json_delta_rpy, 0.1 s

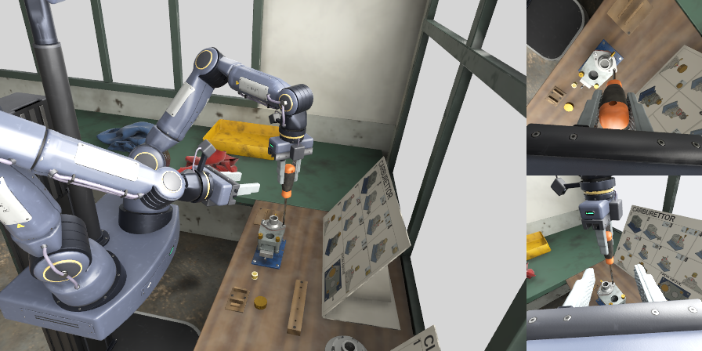R 400 23 313, 55 78 -30, 82 -57 0, 54. L 485 180 251, 0 0 -100, 80 60 0, 33. Base. Camera 564 -691 757, -14 85 -50, 98 20 5

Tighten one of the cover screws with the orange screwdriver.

{"left": {"grip": 0.00}}
